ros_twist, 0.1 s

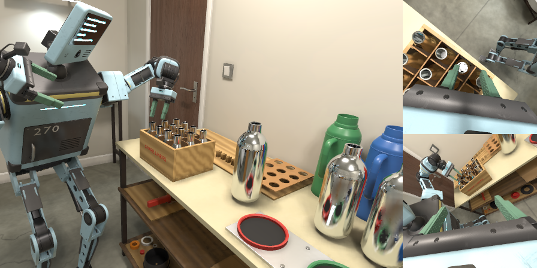R 435 -123 393, -6 88 -48, 84 -22 -50, 110. L 346 330 232, 11 -40 -91, -96 -27 0, 48. Base. Camera 1240 -409 542, -61 72 -32, 74 66 8

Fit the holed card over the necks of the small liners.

right_twist: {linear: {x: 0.000, y: 0.000, z: 0.000}, angular: {x: 0.00, y: 0.00, z: 0.00}}
right_gripper: {position: 0.110}
left_twist: {linear: {x: 0.000, y: 0.000, z: 0.000}, angular: {x: 0.00, y: 0.00, z: 0.00}}
left_gripper: {position: 0.048}
cmd_vel: {linear: {x: 0.238, y: -0.091}, angular: {z: 0.23}}
